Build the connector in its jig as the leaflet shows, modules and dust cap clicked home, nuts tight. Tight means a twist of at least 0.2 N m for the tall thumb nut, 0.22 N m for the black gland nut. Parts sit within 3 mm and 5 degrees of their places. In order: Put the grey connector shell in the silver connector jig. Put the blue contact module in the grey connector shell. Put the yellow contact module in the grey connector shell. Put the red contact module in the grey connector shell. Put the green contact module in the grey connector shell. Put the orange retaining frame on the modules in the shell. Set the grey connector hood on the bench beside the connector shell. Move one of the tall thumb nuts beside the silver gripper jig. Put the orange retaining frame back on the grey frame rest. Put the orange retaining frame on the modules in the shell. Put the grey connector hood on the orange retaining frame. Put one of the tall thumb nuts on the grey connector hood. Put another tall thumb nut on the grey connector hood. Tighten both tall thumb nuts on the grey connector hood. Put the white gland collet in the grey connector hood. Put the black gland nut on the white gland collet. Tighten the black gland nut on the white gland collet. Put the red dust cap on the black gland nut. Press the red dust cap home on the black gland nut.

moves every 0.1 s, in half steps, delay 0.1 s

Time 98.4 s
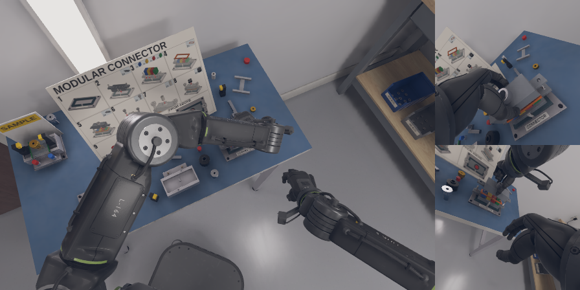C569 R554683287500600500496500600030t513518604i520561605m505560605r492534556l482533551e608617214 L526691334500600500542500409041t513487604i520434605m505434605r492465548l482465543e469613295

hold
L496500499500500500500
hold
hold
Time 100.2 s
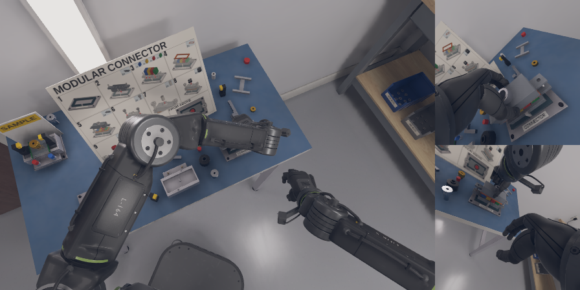C569 R554683287500600500496500600030t513518604i520561605m505560605r492534556l482533551e608617214 L525695334500600500543500410041t513487604i520434606m505434605r492464547l481465542e469616295

L498504499
hold
hold
hold
L496504499
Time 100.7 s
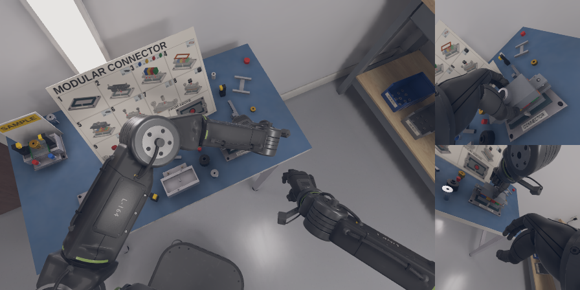C569 R554683287500600500496500600030t513518604i520561605m505560605r492534556l482533551e608617214 L525696334500600500543500410041t513487604i520434606m505434605r492464547l481465542e470616295

L496508499
L496514499
L498516499
L498518499
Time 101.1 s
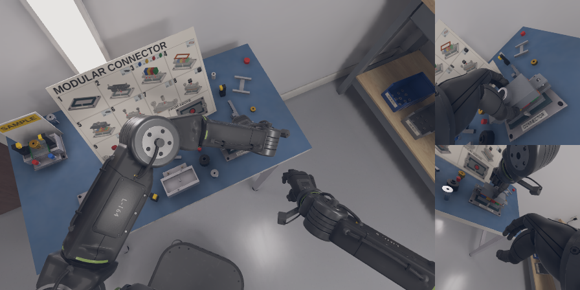C569 R554683287500600500496500600030t513518604i520561605m505560605r492534556l482533551e608617214 L525696334500600500543500410041t513487604i520434606m505433605r492464547l481465542e470617295

L499516497
L499514497
hold
hold
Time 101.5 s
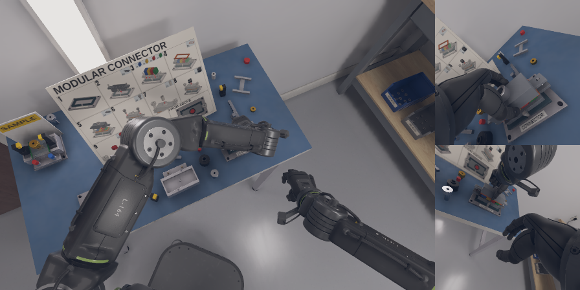C569 R554683287500600500496500600030t513518604i520561605m505560605r492534556l482533551e608617214 L525698334500600500543500410041t513487604i520433606m505433605r492464547l481465542e470618295

hold
L497504497
L497498497
L497492497e503492497
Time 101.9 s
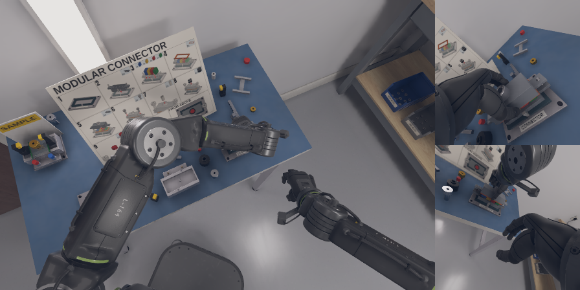C569 R554683287500600500496500600030t513518604i520561605m505560605r492534556l482533551e608617214 L525698334500600500543500410041t513487604i520433606m505433605r492464547l481465542e470618295

L497488497
L499484497
L499482497502502501500
L498486493508502502500
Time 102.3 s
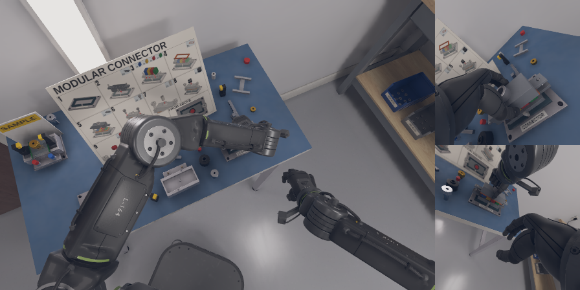C569 R554683287500600500496500600030t513518604i520561605m505560605r492534556l482533551e608617214 L525697334500600500543500410041t513487604i520433606m505433605r492464547l481465542e470617295

L499494491514504502500
L499498491514502502500
hold
hold
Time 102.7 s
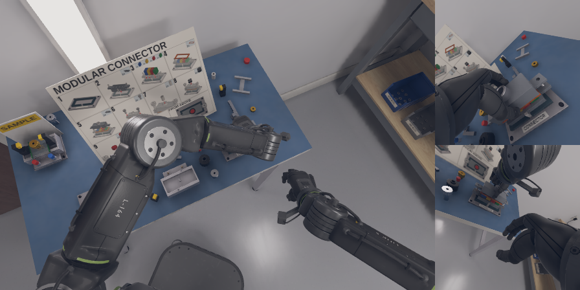C569 R554683287500600500496500600030t513518604i520561605m505560605r492534556l482533551e608617214 L525695334499600506541506409041t514487604i520433606m505433605r492464547l481465542e471615294

hold
hold
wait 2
L499494497506502502500
L499490496513500506500
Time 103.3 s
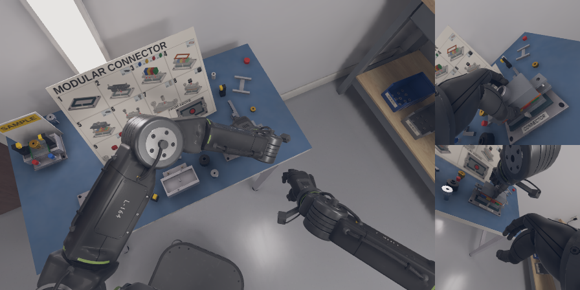C569 R554683287500600500496500600030t513518604i520561605m505560605r492534556l482533551e608617214 L525696334498600507541507409041t514487604i520433606m505433605r492464547l481465542e471615294

L499490496513500506500e511508497
L499494497511500506500e506516502
L499500497
L498506499
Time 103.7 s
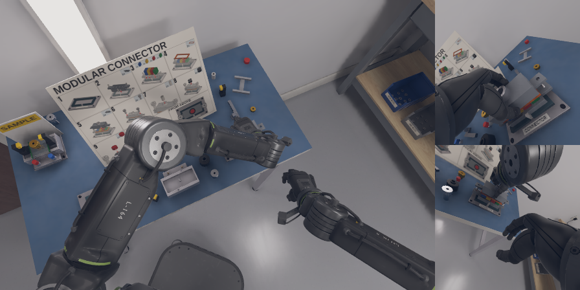C569 R554683287500600500496500600030t513518604i520561605m505560605r492534556l482533551e608617214 L525694333495599513541514410041t514487604i520433606m505434605r492464547l481465542e473616294

L496508499
L496508499t500478496i499511498
L496508499
L496510499
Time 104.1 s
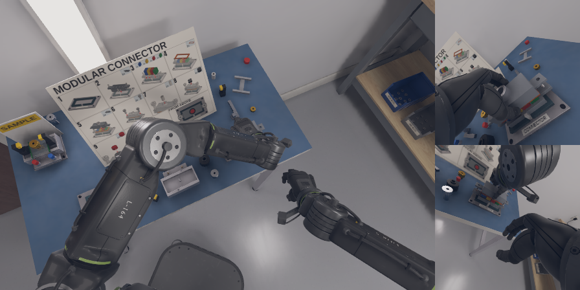C569 R554683287500600500496500600030t513518604i520561605m505560605r492534556l482533551e608617214 L525695333495599515541516410041t514487604i520433606m505434605r492464547l481465542e473617294

L496510499
hold
hold
hold
